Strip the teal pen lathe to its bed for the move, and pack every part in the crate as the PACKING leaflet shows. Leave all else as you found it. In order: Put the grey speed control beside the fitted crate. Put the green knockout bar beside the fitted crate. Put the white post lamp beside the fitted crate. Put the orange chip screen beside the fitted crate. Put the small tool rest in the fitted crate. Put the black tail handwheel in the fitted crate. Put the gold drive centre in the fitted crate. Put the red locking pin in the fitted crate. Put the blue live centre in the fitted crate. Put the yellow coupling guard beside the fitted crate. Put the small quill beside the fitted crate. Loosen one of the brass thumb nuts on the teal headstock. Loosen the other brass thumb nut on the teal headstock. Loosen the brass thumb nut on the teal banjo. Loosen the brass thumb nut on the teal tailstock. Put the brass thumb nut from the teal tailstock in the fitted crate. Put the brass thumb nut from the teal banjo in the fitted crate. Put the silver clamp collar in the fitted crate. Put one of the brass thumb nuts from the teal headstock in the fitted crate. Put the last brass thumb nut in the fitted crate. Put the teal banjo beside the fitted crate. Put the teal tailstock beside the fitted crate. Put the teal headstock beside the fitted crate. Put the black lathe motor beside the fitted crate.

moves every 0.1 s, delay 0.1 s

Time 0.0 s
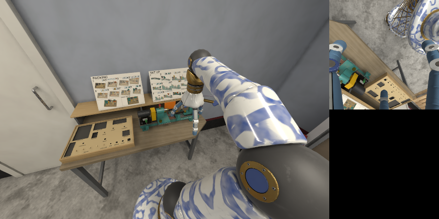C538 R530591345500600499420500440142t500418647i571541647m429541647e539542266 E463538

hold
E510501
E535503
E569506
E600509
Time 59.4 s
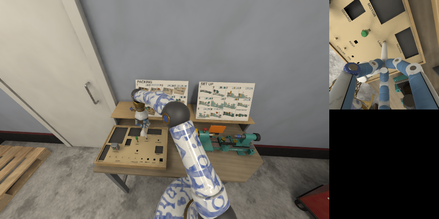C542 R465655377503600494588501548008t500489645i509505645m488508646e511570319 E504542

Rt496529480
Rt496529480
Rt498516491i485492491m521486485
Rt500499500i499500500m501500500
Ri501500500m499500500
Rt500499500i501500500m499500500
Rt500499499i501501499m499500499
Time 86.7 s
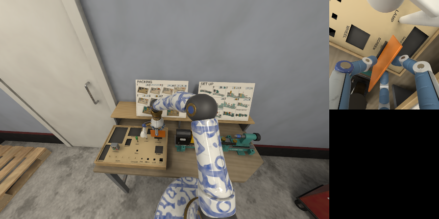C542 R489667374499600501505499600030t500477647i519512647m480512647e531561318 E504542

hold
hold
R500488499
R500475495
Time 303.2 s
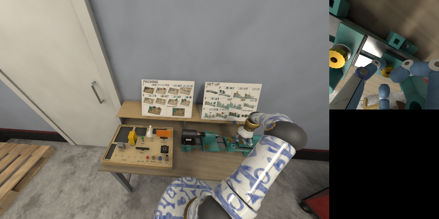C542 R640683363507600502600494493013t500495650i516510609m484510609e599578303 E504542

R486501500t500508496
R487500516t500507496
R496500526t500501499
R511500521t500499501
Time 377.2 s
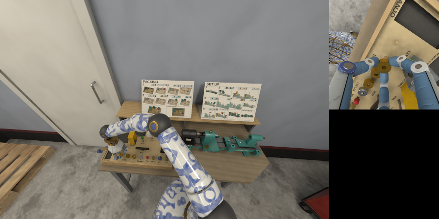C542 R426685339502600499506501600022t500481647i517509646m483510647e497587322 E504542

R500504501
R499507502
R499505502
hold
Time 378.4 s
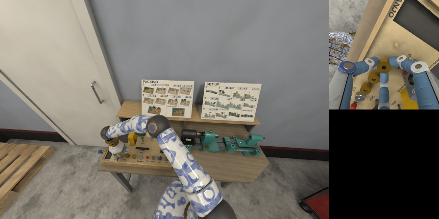C542 R426690340502600499506501600022t500481647i517509646m483510647e495590322 E504542

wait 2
R500499500
hold
R500502500
R500505500
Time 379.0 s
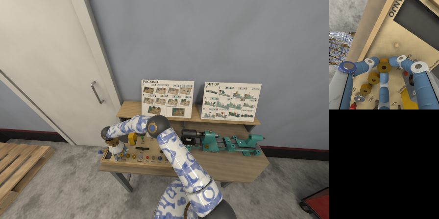C542 R426690340501600499506501600022t500481647i517509646m483510647e495590322 E504542

R500505500
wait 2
Rt500506498i494496497m507496497
Rt500502499i498499499m502499499
Rt500499500i501500500m499500500
Rt500499500i501501500m499500500
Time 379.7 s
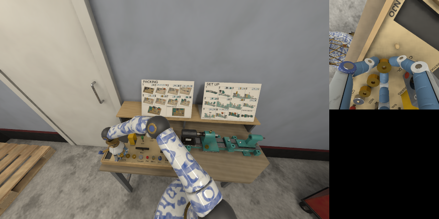C542 R426692340501600499506501600024t500480647i517510646m482510647e495591322 E504542

Rt500498500i501501500m499501500
Rt500498500i502501500m498501500
Rt500495500i504502500m496503500
Rm497502500
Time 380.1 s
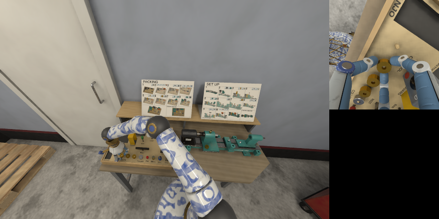C542 R426692340501600499506501600028t500478647i519511646m480511647e495591322 E504542

hold
Ri501501500
Ri501501500
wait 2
R500488500
R501476500
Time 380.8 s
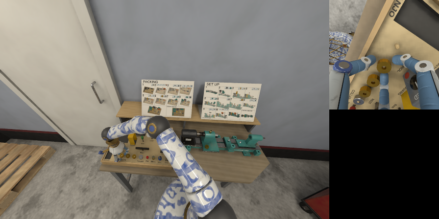C542 R426692340501600499506501600036t500474647i523513646m478513647e495591322 E504542

R508467500500501500500
R518466501e521474499
R533475502500502500500e531472502
R547488503501502500500e537471503
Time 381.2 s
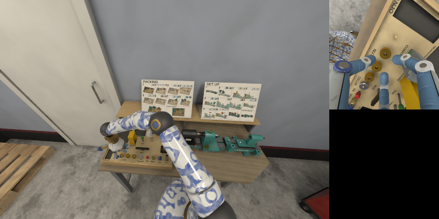C542 R429680340501600500507500600036t500474647i523513647m478513647e500582321 E504542

R553495504501502500500e539472501
R555496504500502499500e539475498
R555495504500502499500
R555495505500502499500
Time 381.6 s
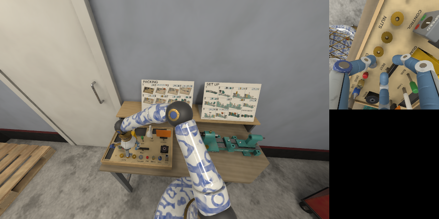C542 R450676342501600501510499600036t500474647i523513647m478513647e516570322 E504542

R555495505500502500500
R555496504500502500500e537482490
R555496504500502499500e536484489
R555495504500502499500
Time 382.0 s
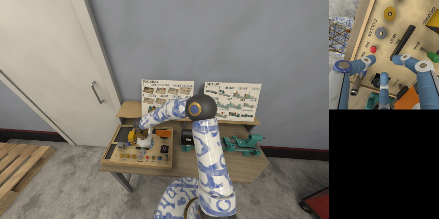C542 R477674344500600502513498599036t500474647i523513647m478513647e536559316 E504542

R554495504500502499500
R554496504500502499500
R554496505500502500500
R555495505500502500500e530490482
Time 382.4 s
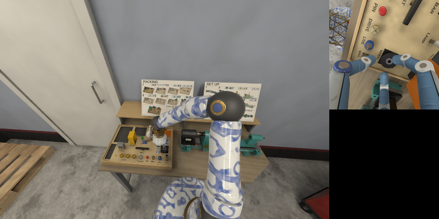C542 R500672346501600502516498599036t500474647i523513647m478513647e549553308 E504542

R555495504500502499500e529492481
R554495504501503499500e526493481
R554496504
R555496504500502499500
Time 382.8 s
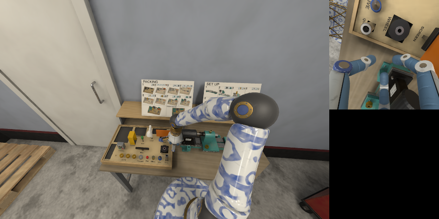C542 R520670347500600503519497598036t500474647i523513647m478513647e559550302 E504542

R555496504500502499500
R555495504501502499500
R555495504501502500500e523501482
R555495504500502500500e524503484
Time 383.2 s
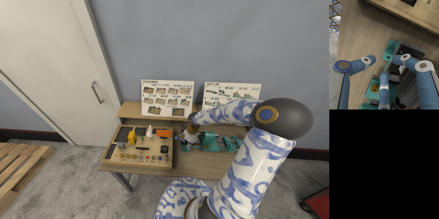C542 R543668349500600504522496598036t500474647i523513647m478513647e568548294 E504542

R555495504500503499500e522504486
R553496504
R547504503501502499500
R538512502
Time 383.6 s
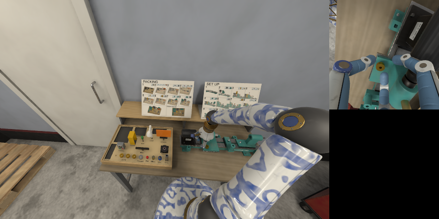C542 R566666351500600504525496597036t500474647i523513647m478513647e578550288 E504542

R523515502
R509515501
R502509500
R500503500500501500500
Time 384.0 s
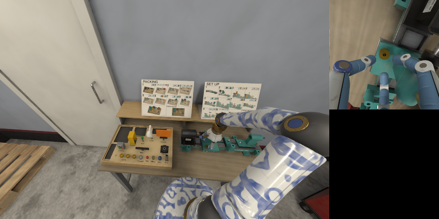C542 R577673352500600505526495596036t500474647i523513647m478513647e584554290 E504542

hold
hold
R498506500
R497514500501501500500
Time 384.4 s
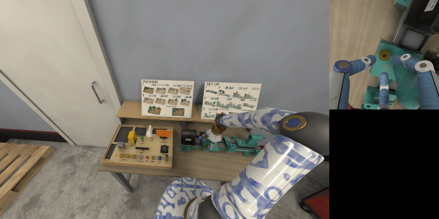C542 R577673352500600505527495596036t500474647i523513647m478513647e584554290 E504542

R497517501
R498517501
R499515500
R499512500
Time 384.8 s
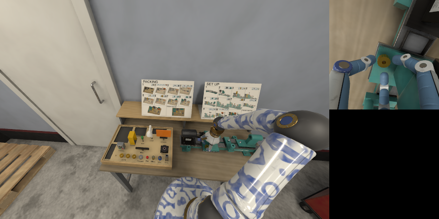C542 R576679352500600506528494596036t500474647i523513647m478513647e585557294 E504542

R499506500
hold
hold
R501500500t500504500i498499500m503498500
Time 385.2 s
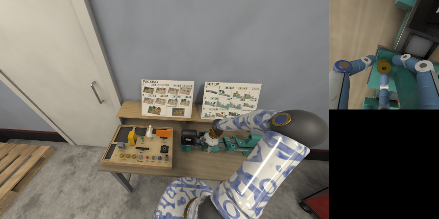C542 R576682352500600506528494596036t500474647i523513647m478513647e585558296 E504542

Rt500506500i496498500m505497500
Rt500506499i496498500
Rt500506499i496498500m505497499
Rt500501499i496497500m501499499
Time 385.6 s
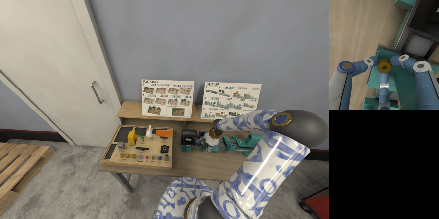C542 R576683352501600506528494596027t500479647i519511647m481511647e585558296 E504542

Ri496497500
Rt500506497i494496497m508495496
Rt500518492i480489488m522487488
Rt500525487i473485481m530483480
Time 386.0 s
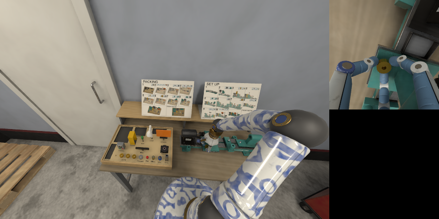C542 R576683352501600506528494596024t500480646i517509646m482510646e585558296 E504542

hold
hold
R500499500500497499500t500522488m527481481
R500498500500494499500i475487483e504501498
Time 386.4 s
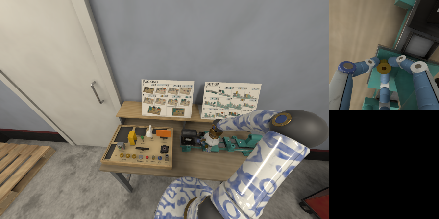C542 R576683352501600506527494596021t500482646i516508645m484511646e585558296 E504542

R500498500500492500500
R500498500500492500500
R500495500500494499500i475488484
R500491500500496499500
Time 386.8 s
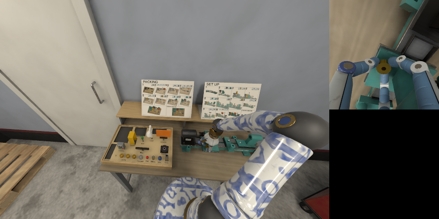C542 R576682352501600506516494599021t500482646i515508645m483511646e586559295 E504542

R500489500
R500489500
R499493500
R500497500t500524487i474487483m529480479
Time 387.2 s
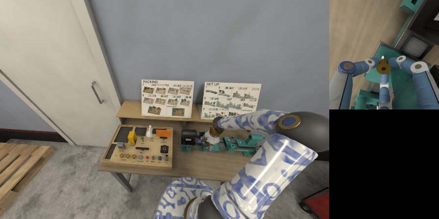C542 R576678352501600506514494599021t500482646i515509645m483511646e585557293 E504542

Rt500527484i471485479m532478474
Rt500529482i468483475m535476470
R499498499i469484477m534477472
R498488499t500523487i476488484m529480479
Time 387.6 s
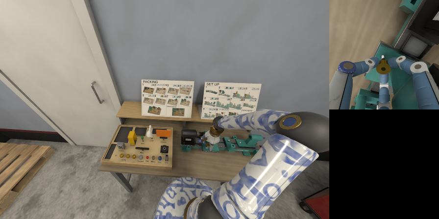C542 R576677352501600506514494599020t500482646i514508645m482510646e585557292 E504542

R493477499t500519490i481490489m525483484
R478472499t500517492i484492492m522485487
R462474498499499500500t500515493i487493493m520486488
R450484497t499513494i488494494m518487489e478489501
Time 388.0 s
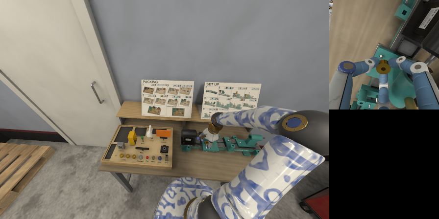C542 R567667351502600506514494599022t500481646i514510645m481510647e578550288 E504542

R445496497499499500500t499512494i489494494m517488490
R443502497t499512495i490494495m516489491
R442503497499499500500t499511495i492493495m516491491
R442502496t499511495i492493496m516491492
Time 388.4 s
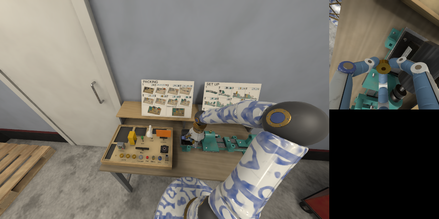C542 R547666350502600505513495599022t500481646i514510645m481508647e571548291 E504542

R443502496t499511495i493494496m516492492e479502518
R442502496500499501500t499511495m515491492e480505519
R443502496499498500500
R443502496t499510495
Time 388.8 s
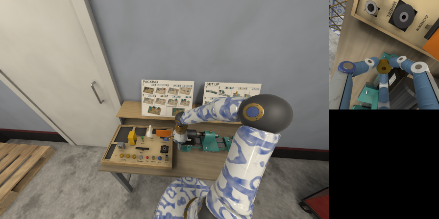C542 R522667348503600504511496599022t500481646i515510646m482510647e560549299 E504542

R443502497t499509497i494495498m512492494
R443502497500499501500t499508497i496496498m511493495
R443502496t499509496i494496497m512492494e473513521
R442502496499499500500t499510496i492495496m514491493
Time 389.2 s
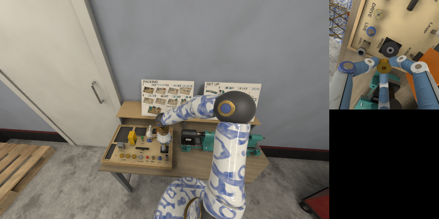C542 R498668347504600503510497599023t500481647i517509646m482510647e548552308 E504542

R443502496t499508497i495497498m511492495
R443502496t499508497
R443502496500499501500t499509496i494497497m512491494
R443502496t499508496i495498497m511492494e464521514
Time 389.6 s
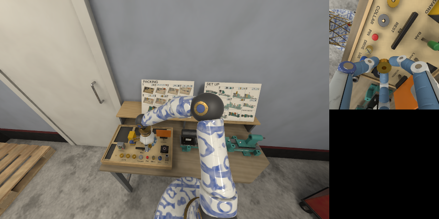C542 R474669345504600502509498600023t500481647i517509647m483510647e534559316 E504542

R443503496500499500500t499509496i493497497m512491494e463523512
R443502496500499500500t499510496i491496496m513490493e461524509
R444502496499499500500i490495495m514490492
R444502496t499510496i490495496
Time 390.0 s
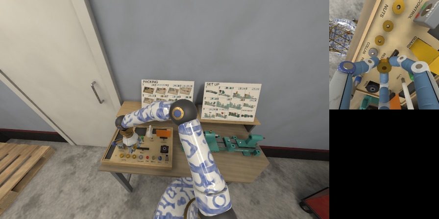C542 R449671343505600501507498600023t500481646i517510646m483510647e517569321 E504542

R443503496500499501500t499510496m513490493
R443506496t499511495
R447511497500499500500
R458521498
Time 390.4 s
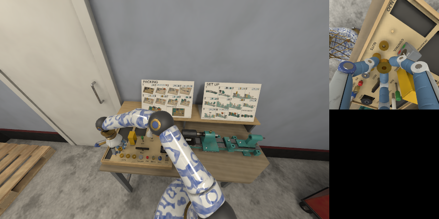C542 R423674341506600500506500600023t500481646i517509646m483510647e493586319 E504542

R472531499e474537496
R486529500
R495521501
R499511501
